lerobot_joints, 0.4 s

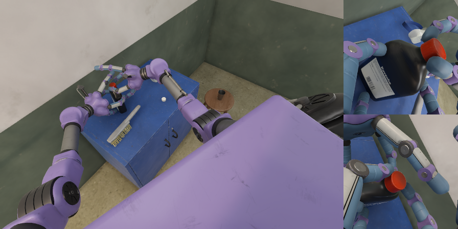R joints 29 10 60 94 -73 31, 785 -155 194, 53 76 -37, 82 -57 0, 25, tips 0 -30 180, 116 0 177, -3 15 175, -116 0 177. L joints 39 -15 32 78 -51 100, 778 -139 128, 47 -80 -37, 19 -32 93, 195, tips 0 131 169, 45 -1 181, 0 -113 178, -53 1 183. Camera 79 -41 839, 47 -33 -82, -57 -82 0
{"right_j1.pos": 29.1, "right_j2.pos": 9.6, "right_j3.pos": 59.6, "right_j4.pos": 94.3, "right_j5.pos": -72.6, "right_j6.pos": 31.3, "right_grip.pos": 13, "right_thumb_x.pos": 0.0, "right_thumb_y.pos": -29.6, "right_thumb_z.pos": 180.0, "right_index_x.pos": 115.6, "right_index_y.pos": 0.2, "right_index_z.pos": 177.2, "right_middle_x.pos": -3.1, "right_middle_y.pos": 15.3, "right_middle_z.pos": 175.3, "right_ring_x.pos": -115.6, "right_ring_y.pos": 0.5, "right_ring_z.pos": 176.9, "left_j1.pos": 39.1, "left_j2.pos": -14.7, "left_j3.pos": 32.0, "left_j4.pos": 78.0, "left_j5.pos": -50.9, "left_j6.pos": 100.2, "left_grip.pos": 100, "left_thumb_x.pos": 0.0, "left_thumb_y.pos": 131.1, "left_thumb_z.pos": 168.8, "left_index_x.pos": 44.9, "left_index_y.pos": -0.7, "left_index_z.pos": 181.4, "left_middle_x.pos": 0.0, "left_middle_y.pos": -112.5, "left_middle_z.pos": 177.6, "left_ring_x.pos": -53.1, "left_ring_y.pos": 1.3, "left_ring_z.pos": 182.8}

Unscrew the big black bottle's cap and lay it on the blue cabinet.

{"right_j1.pos": 29.4, "right_j2.pos": 9.8, "right_j3.pos": 59.1, "right_j4.pos": 94.7, "right_j5.pos": -74.1, "right_j6.pos": 31.5, "right_grip.pos": 5, "right_thumb_x.pos": 0.0, "right_thumb_y.pos": 2.4, "right_thumb_z.pos": 160.2, "right_index_x.pos": 115.6, "right_index_y.pos": 0.2, "right_index_z.pos": 177.2, "right_middle_x.pos": 2.1, "right_middle_y.pos": -14.6, "right_middle_z.pos": 156.4, "right_ring_x.pos": -115.2, "right_ring_y.pos": 0.4, "right_ring_z.pos": 177.1, "left_j1.pos": 40.0, "left_j2.pos": -14.4, "left_j3.pos": 30.7, "left_j4.pos": 79.0, "left_j5.pos": -51.7, "left_j6.pos": 99.8, "left_grip.pos": 100, "left_thumb_x.pos": 0.0, "left_thumb_y.pos": 131.0, "left_thumb_z.pos": 168.9, "left_index_x.pos": 35.6, "left_index_y.pos": 0.1, "left_index_z.pos": 179.9, "left_middle_x.pos": 0.0, "left_middle_y.pos": -112.2, "left_middle_z.pos": 177.9, "left_ring_x.pos": -36.3, "left_ring_y.pos": 0.7, "left_ring_z.pos": 178.7}
